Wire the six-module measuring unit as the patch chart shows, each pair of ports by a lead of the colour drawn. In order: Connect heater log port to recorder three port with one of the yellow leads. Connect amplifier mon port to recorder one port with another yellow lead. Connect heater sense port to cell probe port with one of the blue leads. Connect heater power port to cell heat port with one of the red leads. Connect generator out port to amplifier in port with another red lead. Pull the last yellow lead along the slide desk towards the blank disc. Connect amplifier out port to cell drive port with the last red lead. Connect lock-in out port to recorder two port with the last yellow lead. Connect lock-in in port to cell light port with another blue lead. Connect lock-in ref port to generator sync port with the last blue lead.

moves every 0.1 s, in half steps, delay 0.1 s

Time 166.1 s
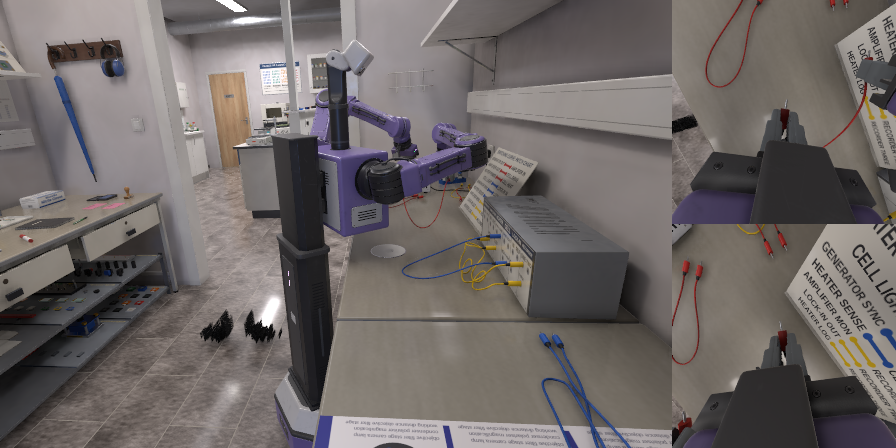C518 R616577632524590535583500444011e601537529 L575573634531591529569500428011e491501663

R477404393499526502500e500432413 L494466471500558500500e470532539
R473430378499530502500e499442397 L494476479500542500500
R471462359497534501500e496452385 L495486487
R468484346497538501500e493464374
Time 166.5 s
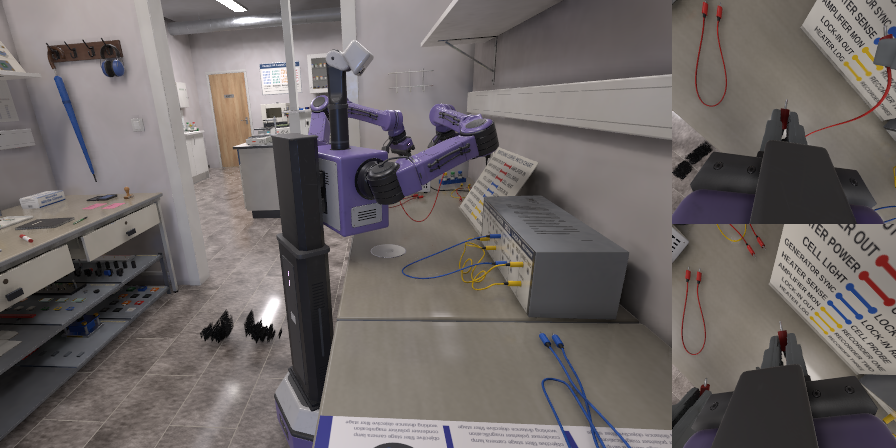C518 R612564613530590532573500431011e602527513 L574568630538590519546499411011e486506669

R466504338497540501500e486474369 L499500497502502501500
R466514338499540502500e480484368
R467522350499536502500e475492379
R471522368497532501500e474500394
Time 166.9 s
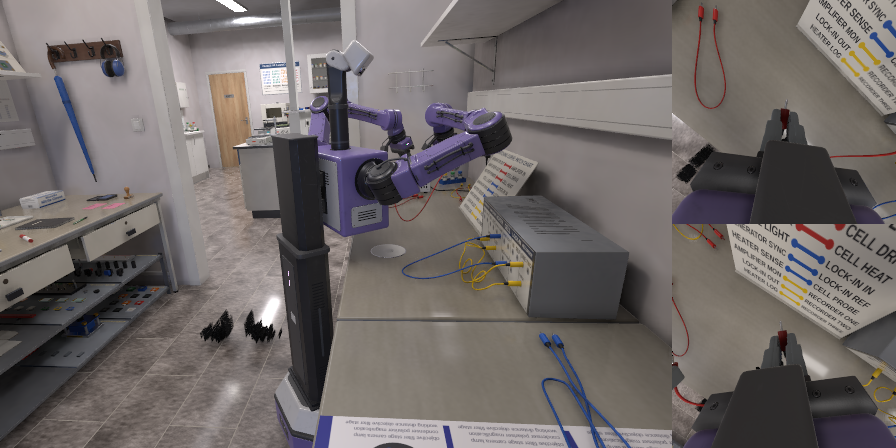C518 R607565587536590525556501417011e599524491 L574568630538590519545500411011e486506669

R476520399497526501500
R484516428497518501500
R491510460
R495504482499506502500
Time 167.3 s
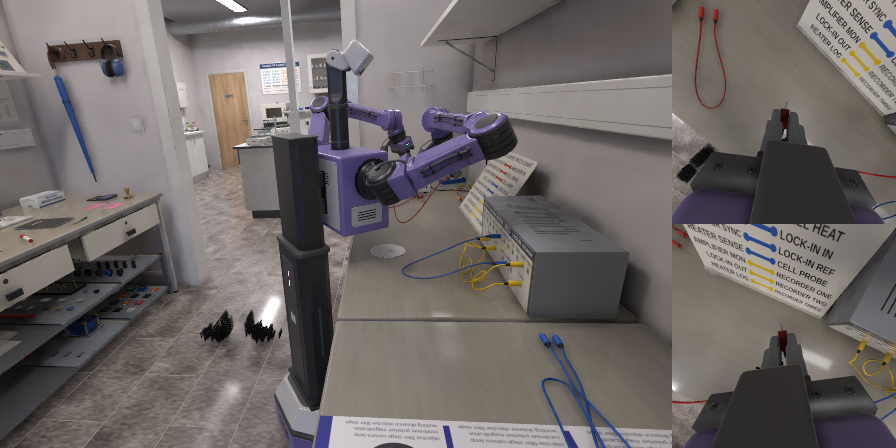C518 R603567573538590520546500411011e596524481 L574568630538590519545500411011e486506669

R498502495499502502500
R500500500
hold
hold
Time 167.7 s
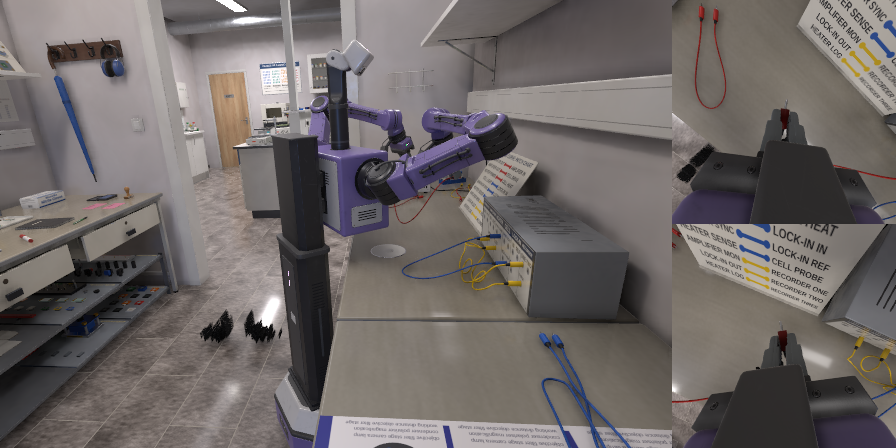C518 R603568572538591519545500411011e595525479 L574568630538590520545500411011e486506669

hold
B499500496
B496500486
B493500470
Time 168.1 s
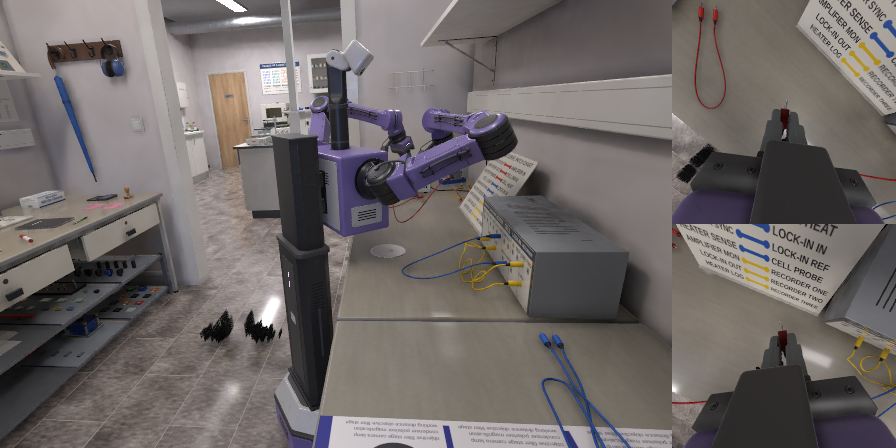C518 R603568572538591519544500410011e595525479 L574568630538590519545500411011e487506669

L499498497 B489500454
R498500495 L500498496 B486501441
R498500495 L500498496 B483501432
B481501425
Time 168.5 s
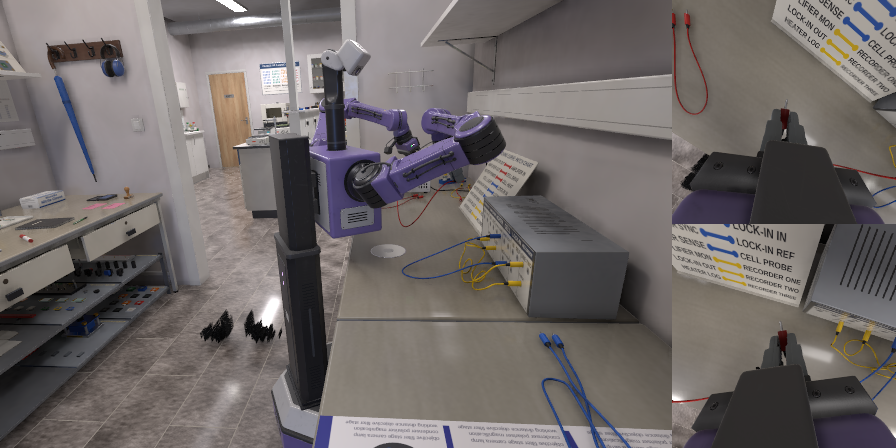C518 R600568555540591513532500405011e583525466 L580568616540590514532500405011e496506667

R499498497500502500500 L499498497 B481501422
B481501421
B482501425
B483501432
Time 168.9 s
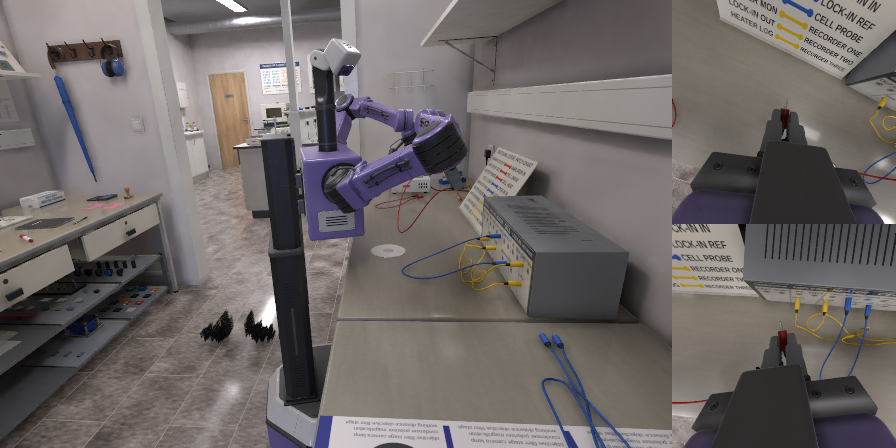C518 R589568525542591503507500400011e547525442 L584568590543590504509500400011e517505658

R499500502 B485501441
L501500503 B488501454
B492500469
R503500504 B496500485
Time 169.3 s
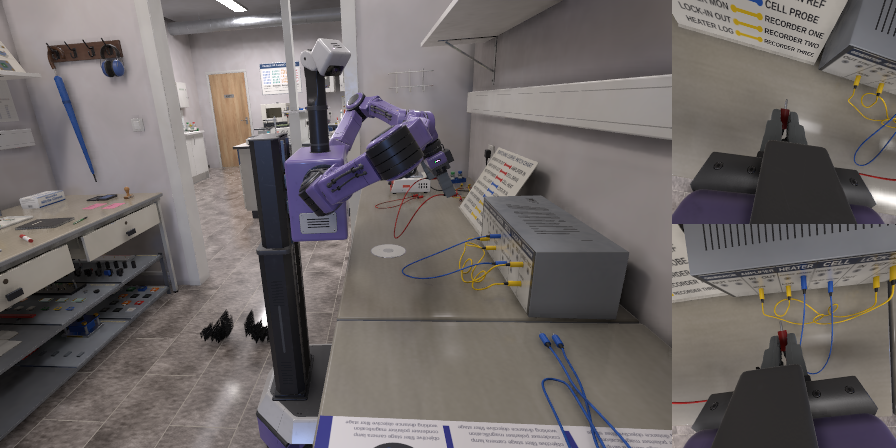C518 R580568510542591497494500400011e527525433 L583568574543590498495500400011e527505652

R504500506 L502502505
hold
R501500503
R498500499500498500500
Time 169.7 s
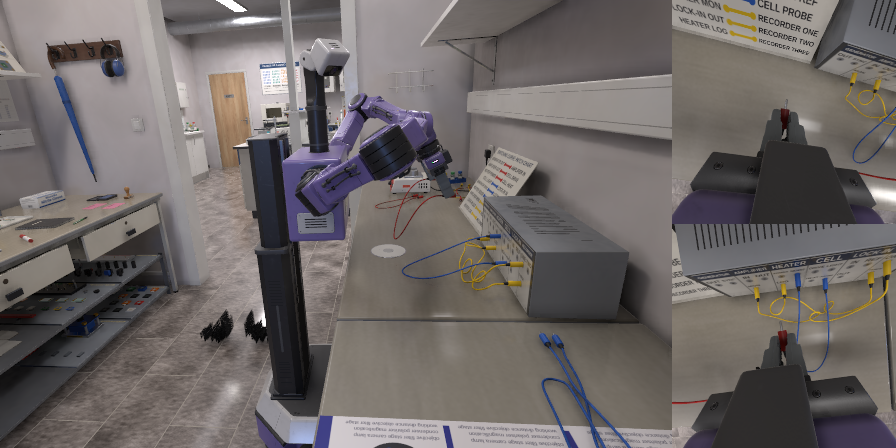C518 R580568510542591497493500400011e526524433 L584568574543590498494500400011e527505652

hold
hold
hold
hold
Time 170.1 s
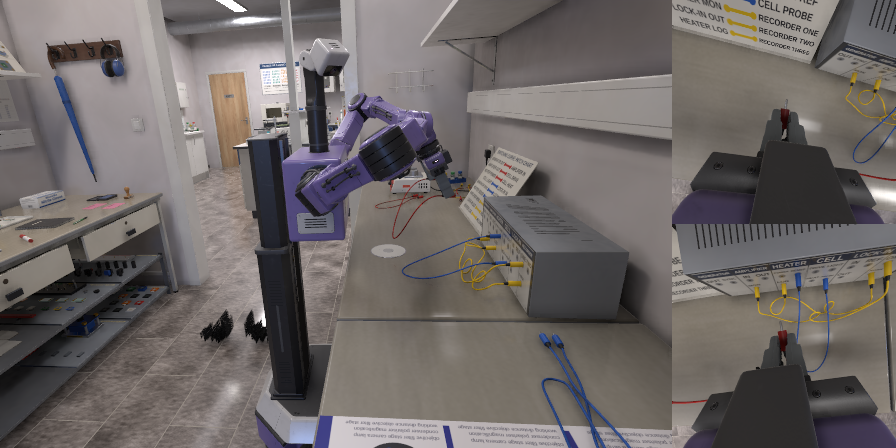C518 R579568510542591497494500400011e526524433 L584568574543590498494500400011e527505652

R511506492 L503504488
R522512482500502500500 L506508474500502500500
R544528461501504498500 L512514448
R559542444501506498500 L519520425500504500500
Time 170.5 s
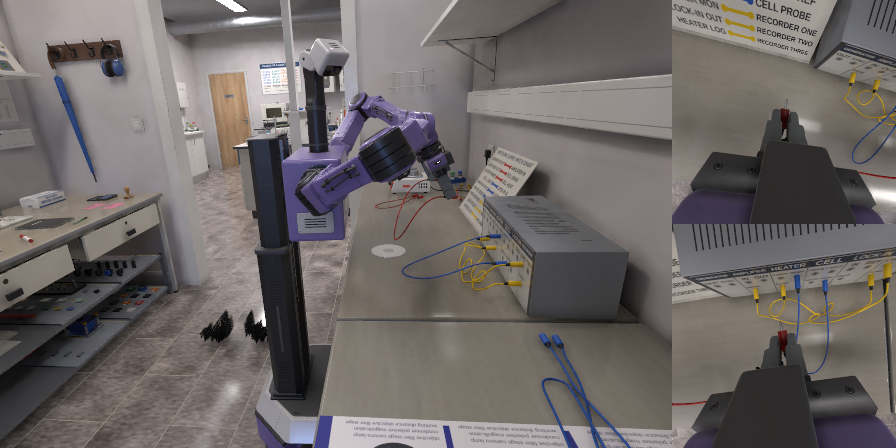C518 R582569508542591497493500400011e526526432 L584569571543590498494500400011e529504648

R566562425501508498500 L527528400500506500500e558484408
R564576415499508497500 L531534382500508500500e566492392
R551590418499508497500 L535538370498508499500e569502382
R535600428499506497500 L534538367498508499500e562508379
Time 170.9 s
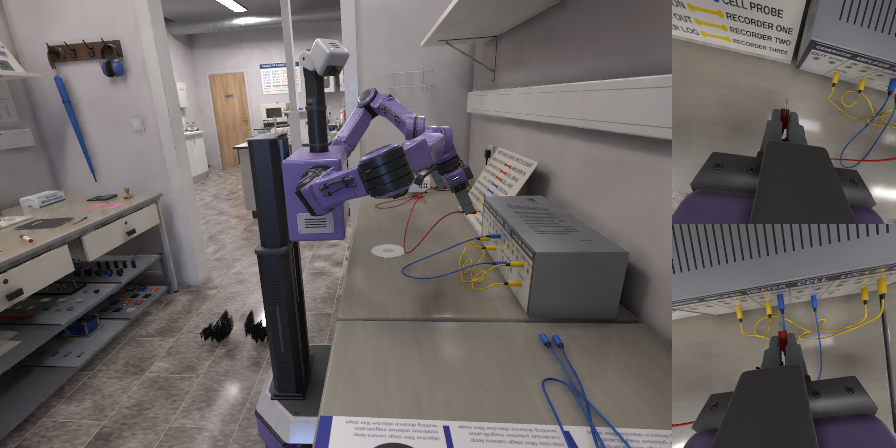C518 R593581495543590495489500401011e524535427 L589574553542591497490501400011e539502631

R522604451 L529536378e550516389
R512604470 L524530396498506499500
R511594487500502500500 L518522422
R511582496e513534502 L515514447497504501500
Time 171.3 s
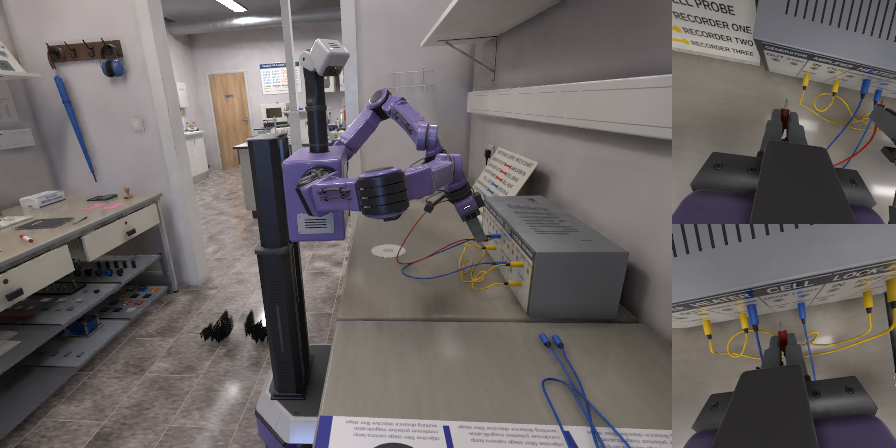C518 R596597488543590495487500401011e522542424 L594579536542591496488501401011e546504617

R514564498 L508508470
R516546499
R516526499
R516512499 L500498500
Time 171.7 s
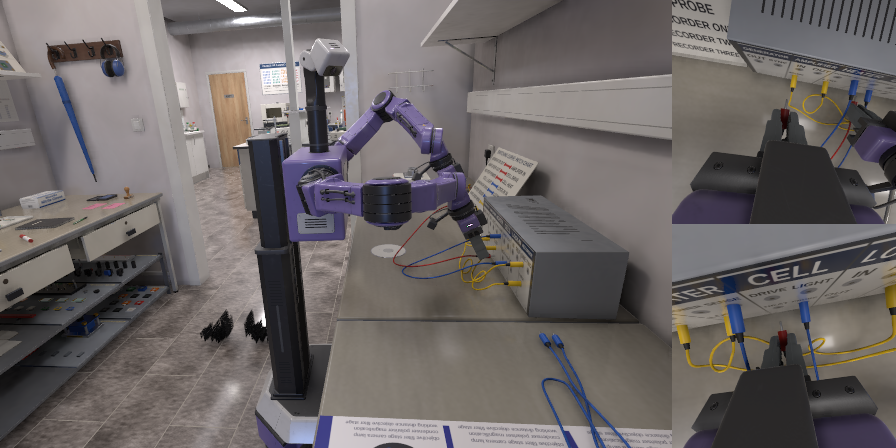C518 R599607488543590494486500401011e524547425 L595581531542591494486500401011e548505610

R513504500
R512500499
R510500498
hold
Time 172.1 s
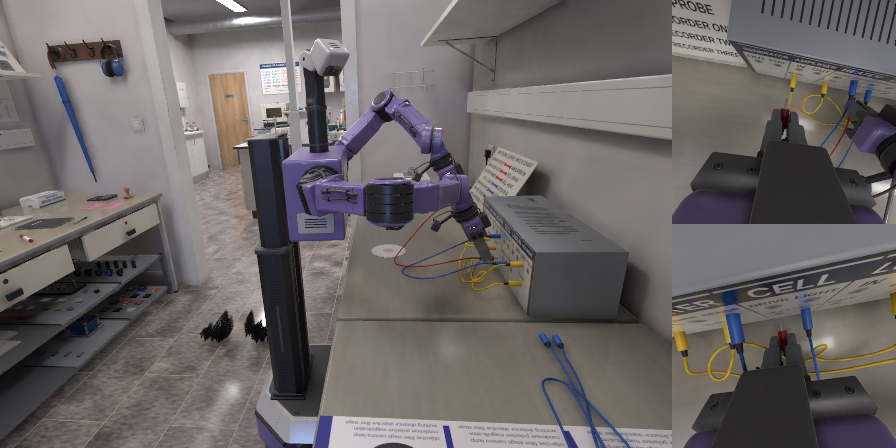C518 R601608487543590494486500401011e526547426 L595581531542591494486500401011e548505610

hold
hold
R500498500
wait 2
R502498501
R504498500499500502500
R507498499
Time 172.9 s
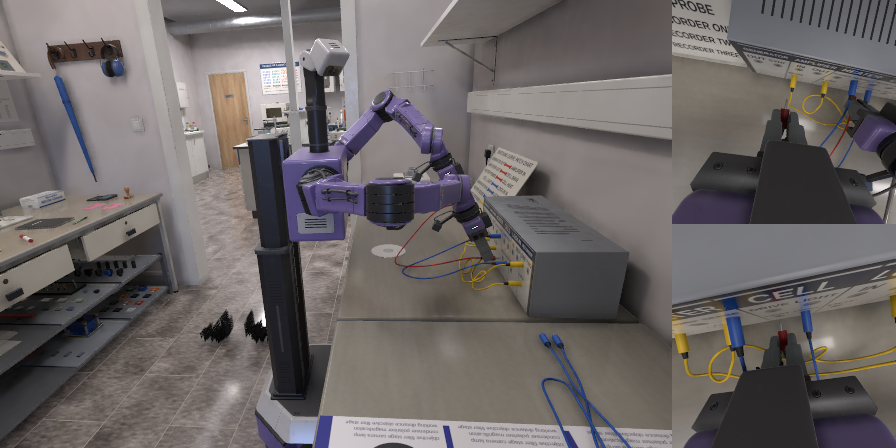C518 R602608487543590494486500401011e526547426 L595581531542591494486500401011e548505610

R510498498
R512500499
R513500500
R512500499
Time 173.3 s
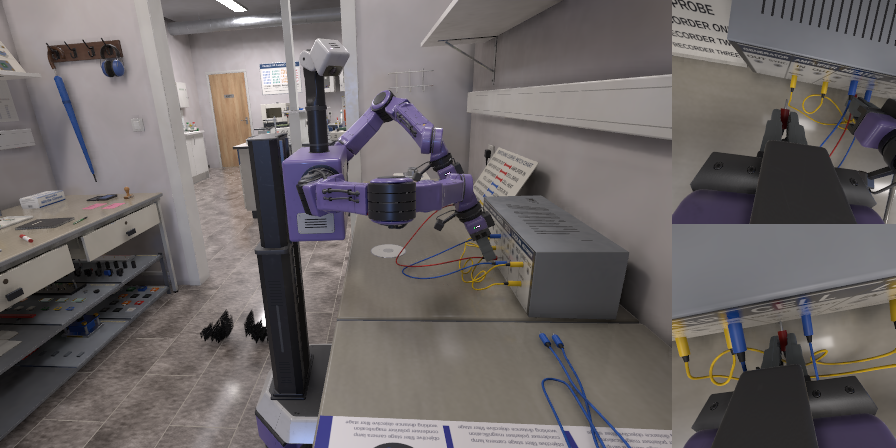C518 R603608487542590494486500401011e527546426 L595581531542591494486500401011e548505610

R512498499
R509498500
hold
hold
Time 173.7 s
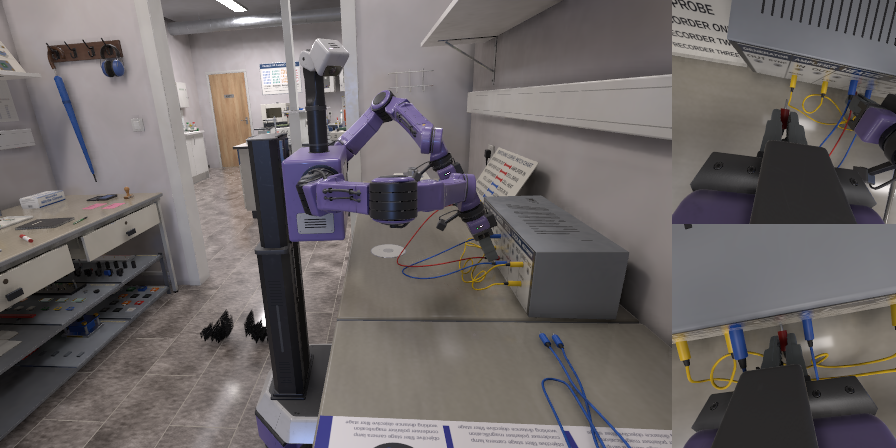C518 R604608487541591494486500401011e528546427 L595581531542591494486500401011e548505610

hold
hold
R509498500
R514498498
R521498497
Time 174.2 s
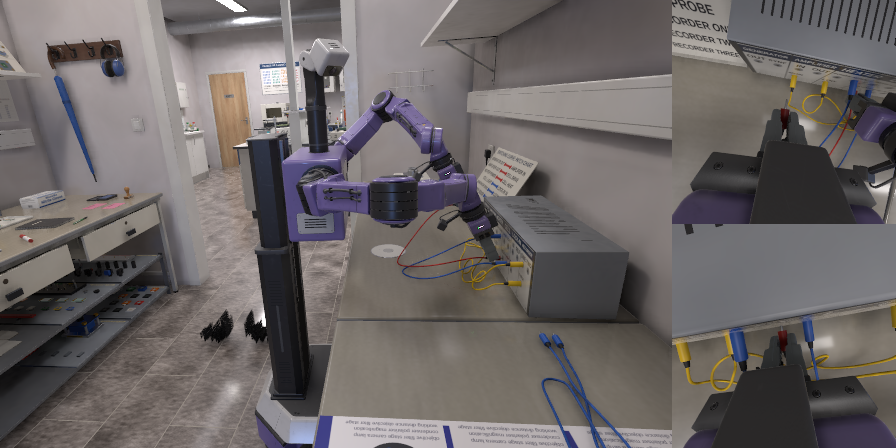C518 R605608487542591494486500401011e528546427 L595581531542591494486500401011e548505610

R524498496
R526498497
R526498497
hold
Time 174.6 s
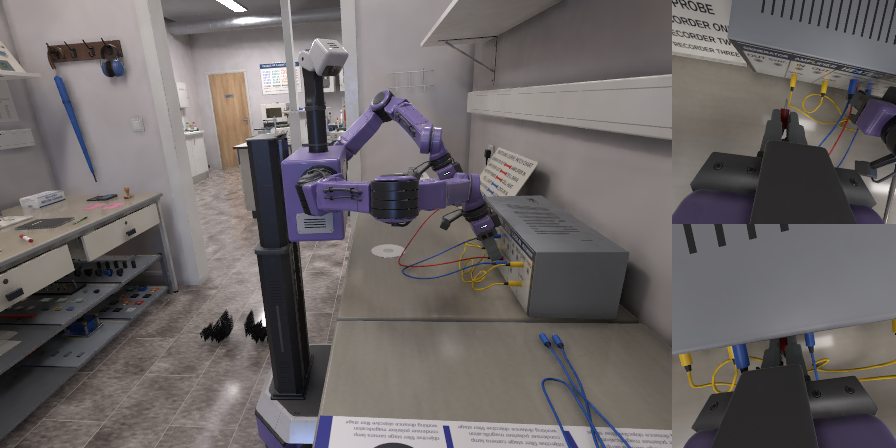C518 R607608487541591494486500401011e529546428 L595581531542591494486500401011e548505610

R520498496
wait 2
R512498497
R507498499
R500498500
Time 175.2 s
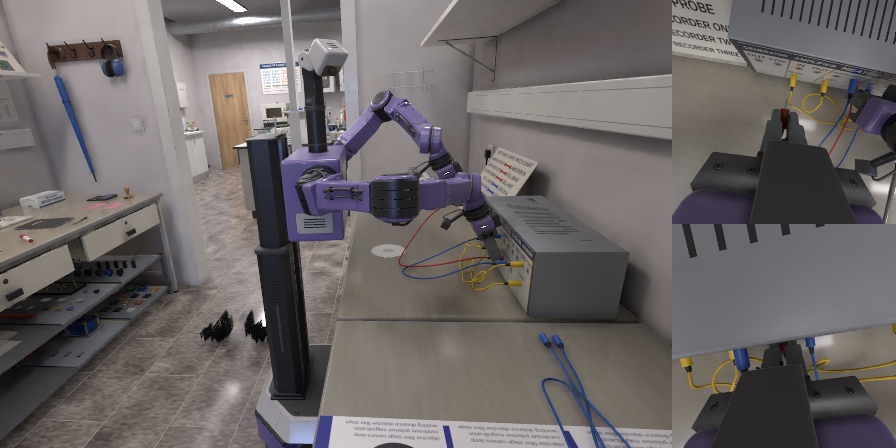C518 R607608487540591494486500401011e530546428 L594580531542591494486500401011e548505610

R497498501
R496498500500500496500
hold
hold
